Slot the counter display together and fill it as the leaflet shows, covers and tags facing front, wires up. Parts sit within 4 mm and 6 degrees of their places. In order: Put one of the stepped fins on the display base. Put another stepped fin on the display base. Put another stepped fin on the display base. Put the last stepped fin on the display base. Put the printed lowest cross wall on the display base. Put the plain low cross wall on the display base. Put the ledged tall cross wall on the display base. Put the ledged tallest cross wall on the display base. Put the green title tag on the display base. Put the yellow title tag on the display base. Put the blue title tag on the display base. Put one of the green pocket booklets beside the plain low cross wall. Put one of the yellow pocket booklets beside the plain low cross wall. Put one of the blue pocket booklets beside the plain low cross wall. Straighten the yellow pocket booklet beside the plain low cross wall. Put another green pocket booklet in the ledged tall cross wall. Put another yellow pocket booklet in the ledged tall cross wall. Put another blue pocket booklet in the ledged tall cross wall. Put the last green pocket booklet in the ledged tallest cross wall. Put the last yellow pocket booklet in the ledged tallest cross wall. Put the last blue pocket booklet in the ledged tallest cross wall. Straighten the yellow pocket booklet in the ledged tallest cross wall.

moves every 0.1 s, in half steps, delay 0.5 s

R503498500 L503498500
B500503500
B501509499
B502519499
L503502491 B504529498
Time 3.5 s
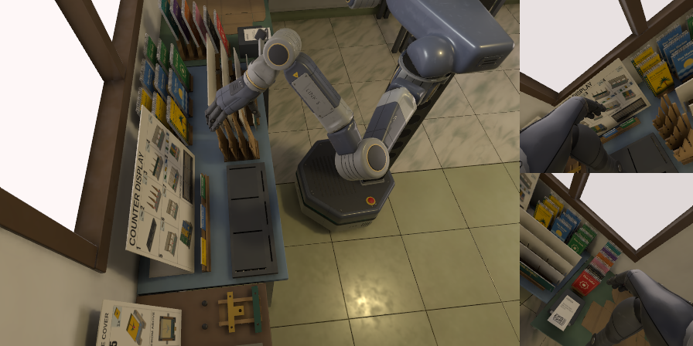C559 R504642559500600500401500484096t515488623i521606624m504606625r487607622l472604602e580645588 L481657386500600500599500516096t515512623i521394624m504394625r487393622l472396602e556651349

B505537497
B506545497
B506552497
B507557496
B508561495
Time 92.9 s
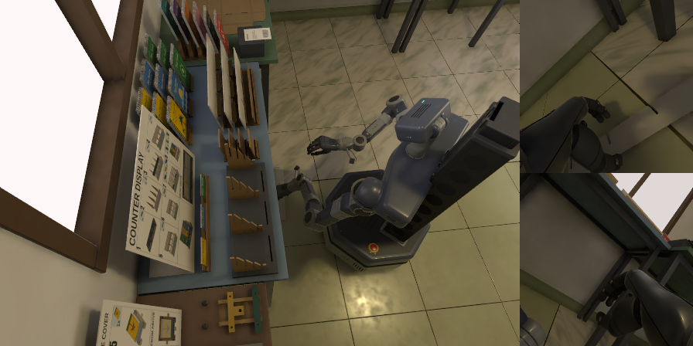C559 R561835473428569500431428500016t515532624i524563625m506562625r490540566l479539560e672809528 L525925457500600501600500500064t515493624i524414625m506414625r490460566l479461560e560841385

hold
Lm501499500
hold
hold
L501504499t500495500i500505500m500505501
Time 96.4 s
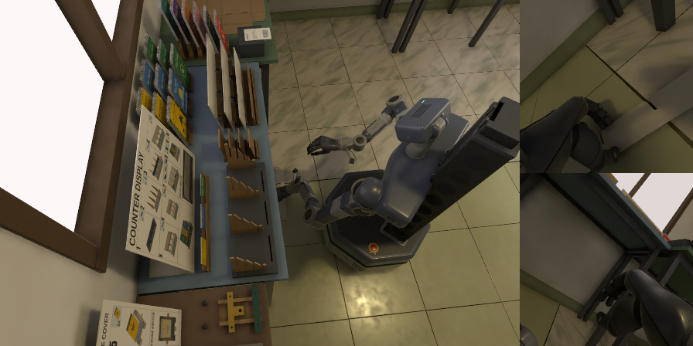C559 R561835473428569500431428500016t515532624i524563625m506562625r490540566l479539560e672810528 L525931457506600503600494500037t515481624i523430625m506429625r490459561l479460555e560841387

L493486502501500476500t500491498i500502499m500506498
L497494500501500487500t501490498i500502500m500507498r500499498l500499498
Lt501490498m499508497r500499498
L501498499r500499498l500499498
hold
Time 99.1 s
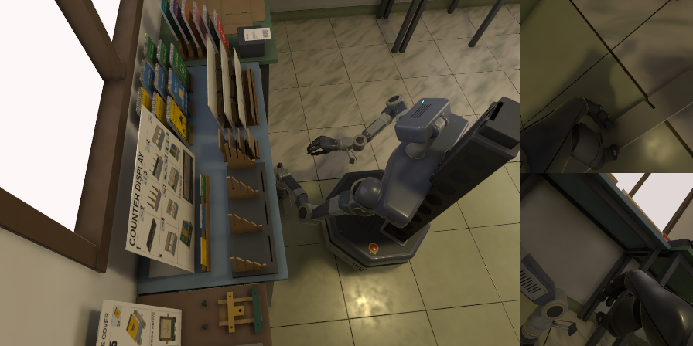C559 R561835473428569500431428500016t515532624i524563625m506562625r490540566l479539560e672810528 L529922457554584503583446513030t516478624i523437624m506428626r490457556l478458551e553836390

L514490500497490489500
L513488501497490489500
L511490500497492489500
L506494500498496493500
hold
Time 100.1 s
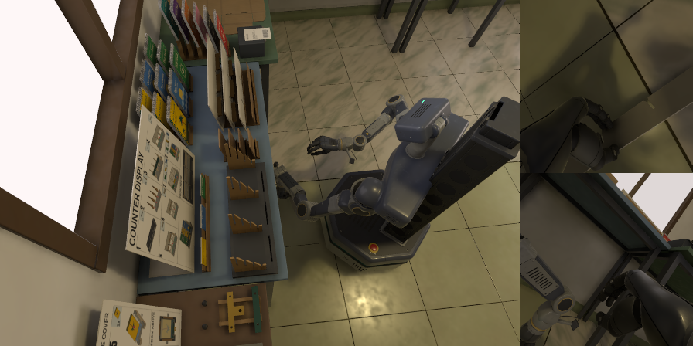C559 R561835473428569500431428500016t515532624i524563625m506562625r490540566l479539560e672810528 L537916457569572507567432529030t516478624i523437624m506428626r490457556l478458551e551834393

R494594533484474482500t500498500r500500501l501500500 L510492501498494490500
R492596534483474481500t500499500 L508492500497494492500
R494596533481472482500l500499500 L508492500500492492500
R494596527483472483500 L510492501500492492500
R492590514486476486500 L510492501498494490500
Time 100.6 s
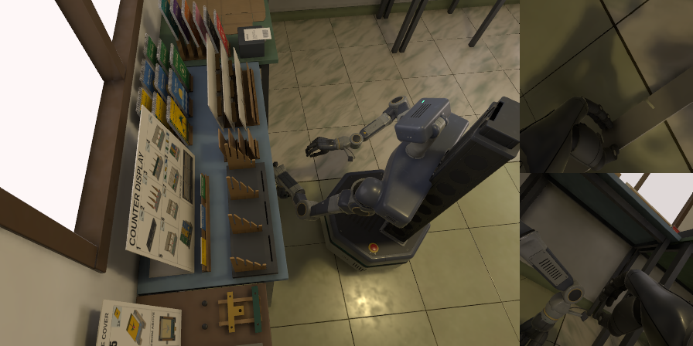C559 R560844476432573489427432497014t515533624i524562625m506562625r490540566l479539559e677811526 L538915457572569509564430531030t516478624i523437624m506428626r490457556l478458551e551834394

R489584506488480489500r500500499 L510492501498494490500
R487574493493486493500 L508492500500492492500
R485562483496492496500 L508492500500492492500
R487552476498496496500 L510492501498492490500
R487546473 L509492503498492490500
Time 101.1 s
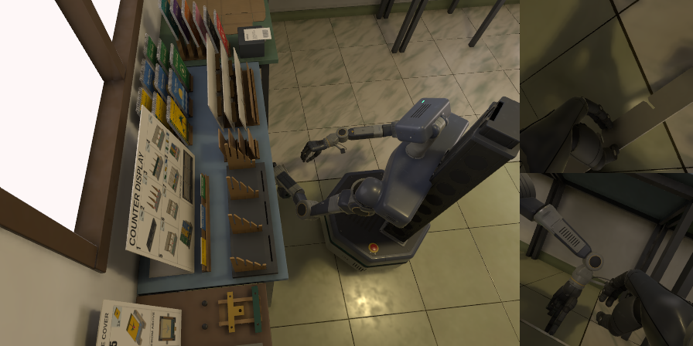C559 R558871484451578461419443488015t515532624i524562625m506561625r490540567l479539560e679832507 L541913458576563513556425536030t516478624i523437624m506428626r490457556l478458551e551834394

R485542472 L509492503500490492500
R487538473 L510492501500492492500
R490536473 L510492501500492492500
R490530476 L507492501500492492500
R494518486 L506496500500494494500
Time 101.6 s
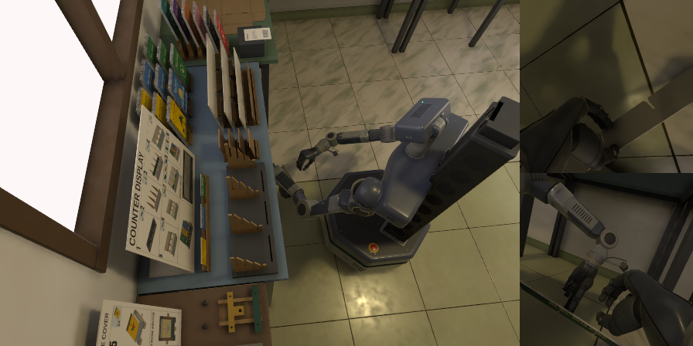C559 R555890481462578450417448482015t515532624i524562625m506561625r490540566l478539560e666838504 L544911458581556518546421541030t516478624i523437624m506428626r490457556l478458551e551834395

hold
hold
hold
hold
hold
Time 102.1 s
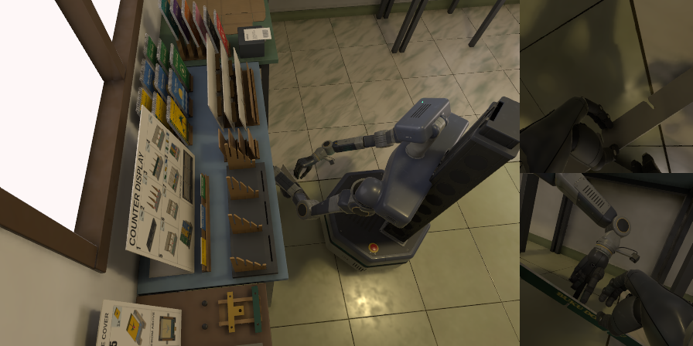C559 R552900474462578450417448482015t515532624i524562625m506561625r490540566l478539560e659841498 L546909459583550524537418544030t516478624i523437624m506428626r490457556l478458551e552834395

R496508493
R493518487497502500500
R494522486
R494518489
R493516490
R494518489
R494518489
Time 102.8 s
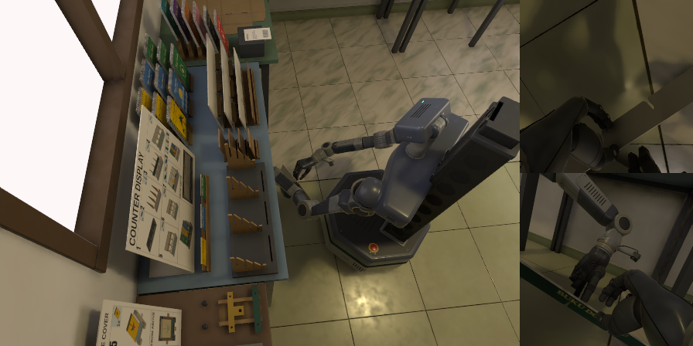C559 R551903473462578451417448482015t515532624i524562625m506561625r490540566l478539560e658841497 L547909459584549525535418545030t516478624i523437624m506428626r490457556l478458551e552834395

R494514492
R497508494
hold
hold
hold
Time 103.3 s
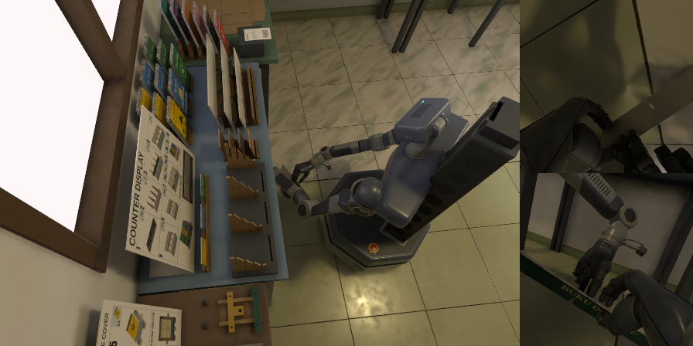C559 R549908470462578450416448483015t515532624i524562625m506561625r490540566l478539560e653843494 L547909459584549525535418545030t516478624i523437624m506428626r490457556l478458551e552834395

Rt500505500i500496500m500496500
hold
Rt500505500i500496500m500496500
Rt500505500i500496500m500496500
Rt500505500i500496500m500496500
Rt500505500i500496500m500496500
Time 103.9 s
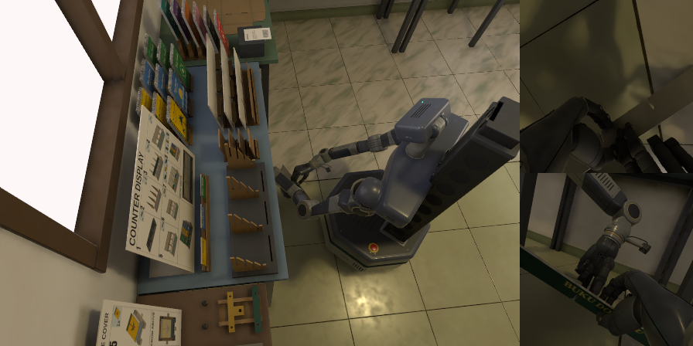C559 R548910468461578450416448483014t515532624i524562625m506561625r490540566l478539560e651843493 L547909459584549525535418545030t516478624i523437624m506428626r490457556l478458551e552834395

Rt500500499i500495500m500501500
Rt501509497i499497499m500497498l500501499
Rt502518493i498494497m500493496r500500497l501501498
Rt503524490i497491495m500490495l501501497
Rr500500497
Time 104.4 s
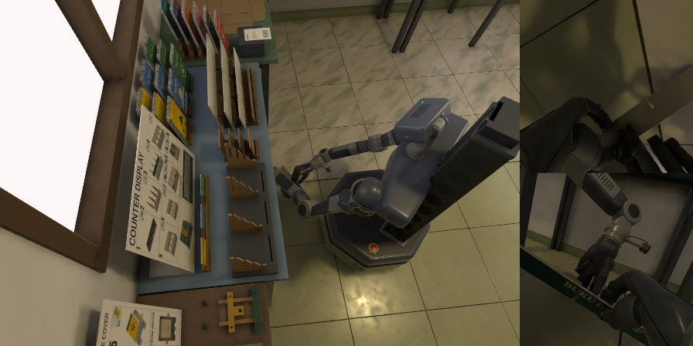C559 R548910468461578450416448483002t515539625i524555625m506555625r490540566l478539560e651843493 L547909459584549525535418545030t516478624i523437624m506428626r490457556l478458551e552834395

Rt503521491m499490495r500500497l500500498
Rr500500497l500500498
Rr500500497l500500498
hold
Rr500501497l500501498
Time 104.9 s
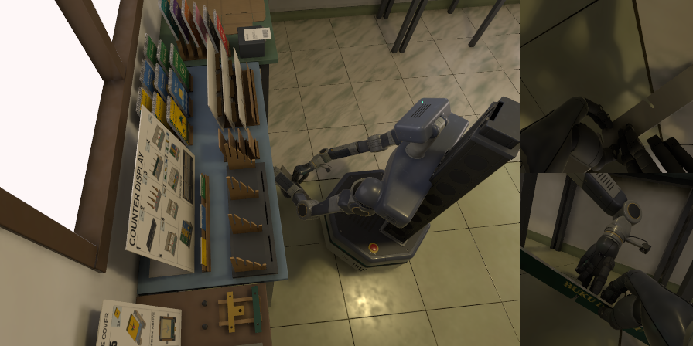C559 R548910468461578450416448483000t515541624i523555625m507555625r490540563l479540557e651843493 L547909459584549525535418545030t516478624i523437624m506428626r490457556l478458551e552834395

hold
R499496501
Rr499501498l500501498
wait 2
Rr500502499 Lt500492499i500499500m500507498r500500501l500500501
Lt500499500i500491501m500500499r500501502l501502502
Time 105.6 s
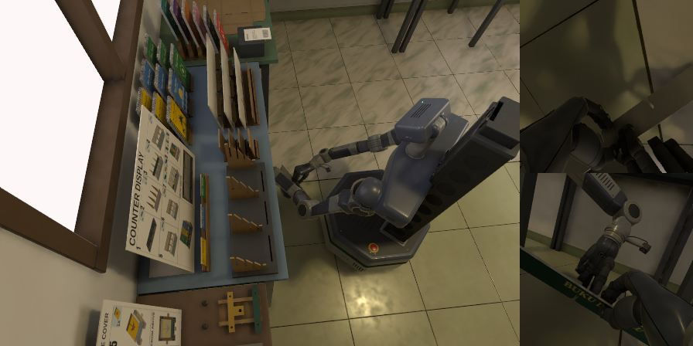C559 R548910468461578450416448483000t515541624i523555625m507555625r490541558l478541553e651843493 L547909459584549525535418545030t516478624i523437624m506428626r490457556l478458551e552834395

Lt499507500i501484501m501492499r500502505l500501504
Lt499510500i500484501m500489500r500502508l500502505
Lt499511500i500487500r500501507l500501504
Lt500508500i500495500
Lt500502500m500499500r500500502l501500502
hold
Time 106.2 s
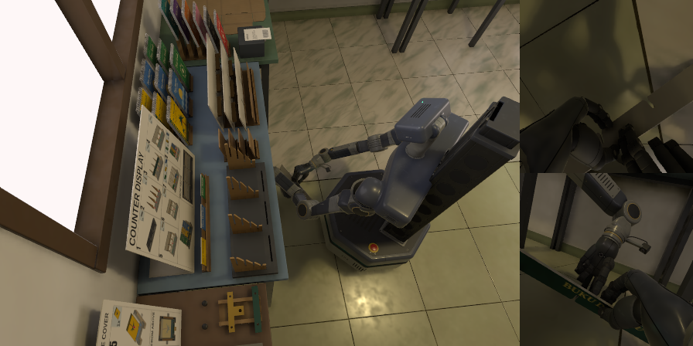C559 R548910468461578450416448483000t515541624i523554625m507555625r490543556l478542551e651843493 L546909459584549525534418545033t516478624i523432625m506428625r490458558l478460552e552834395

L491494497l500500502
L474484492l500500502
L463476487501502501500
L459470483503504506500
R503488500501502501500 L464470477506508514500
R506470503503504503500 L478476474509514522500e500510450
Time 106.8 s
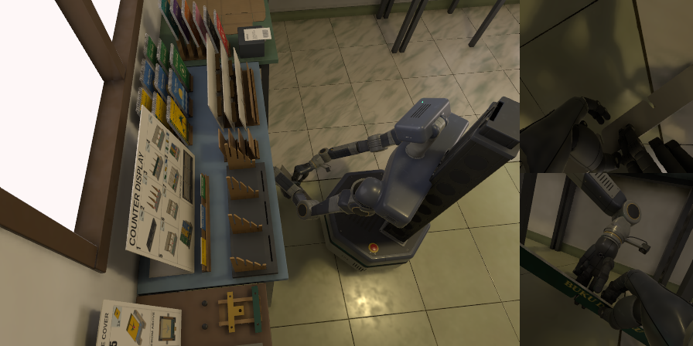C559 R548910469461578450416448483000t515541624i523555625m507555625r490543556l478542551e651843493 L547909459584549525535418545057t515490624i524418625m506417625r490460566l479461558e552834395

R509454503504506504500 L491482475509518528500
R510448504504506504500 L497482477509518528500
R510444504504508504500 L498482476510518527500
R510442504506508506500 L498484476510518527500
R513434504507508507500e550496503 L498484476510518527500
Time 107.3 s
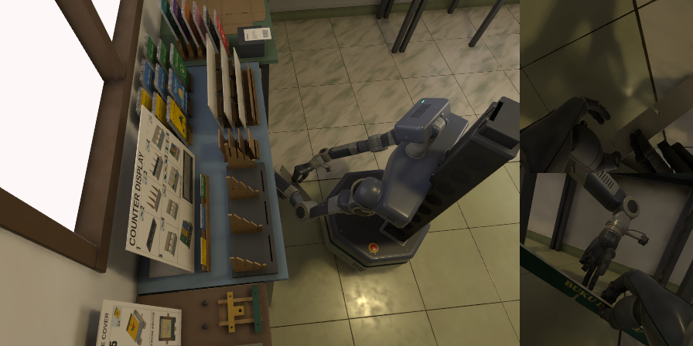C559 R548909469461578451416448483000t515541624i523555625m507555625r490543556l478542551e652843493 L537903455582553524540419542057t515489624i524418625m506417625r490460566l478461560e549833391

R517424505507512507500 L498484476510518527500
R520412508510514510500 L498484476510518527500
R524402509512516511500 L499484475510518527500e543516458
R527398509512518511500 L499484475510516527500e547514459
R528396508513520512500 L500486477510516527500
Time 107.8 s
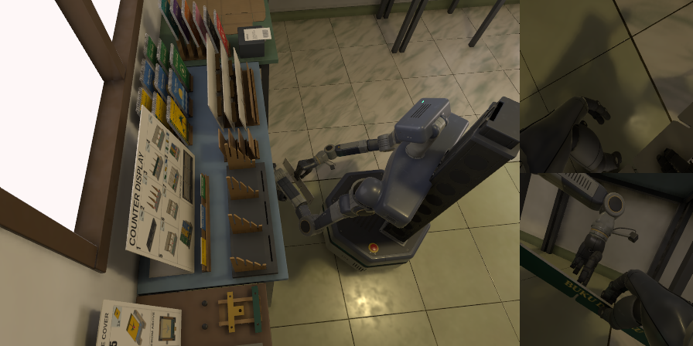C559 R550895470455578457418445487000t515541624i523555625m507555625r490543556l478542551e666843494 L535899448569571517566429525057t515489624i524418625m506417625r490460566l478461560e555838376

R526396508513520512500 L500488480508514524500
R527396509512520511500 L498490484506512517500
R527396512510524504500 L498494490504508510500
R527398518506528497500
R529408522504530490500 L501498499
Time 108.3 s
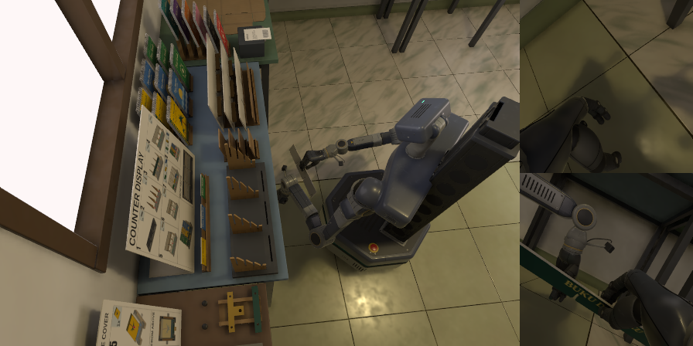C559 R556871473443577473421439493000t515541624i523555625m507555625r490543556l478542551e680835503 L534895441551585515585448506057t515489624i524418625m506417625r490460566l478461560e567843365

R527418523501532484500e459416546
R525430524498530482500e453422535
R522440524495528479500e455434524
R522446524494528478500t502520492i499491497m498489495
R519452524494528475500
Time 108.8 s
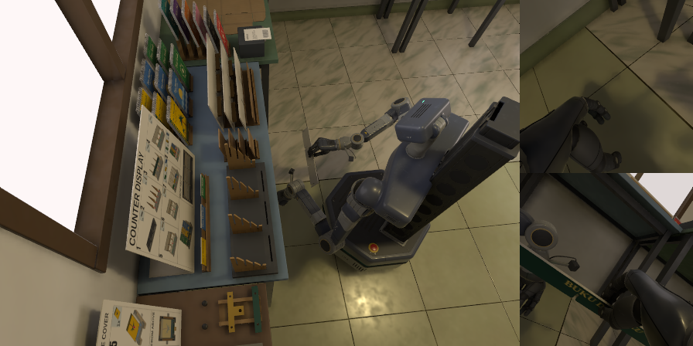C559 R563843477435576494424435504000t515541624i523555625m507555625r490543556l478542551e678809527 L533893438540590515591460496057t515489624i524418625m506417625r490460566l478461560e576845360

R517456522492528476500
R516460521491526475500m500491495
R515462522491526475500
R515462522490526476500e470454502
R515464522490524476500e476454499 Le501496501
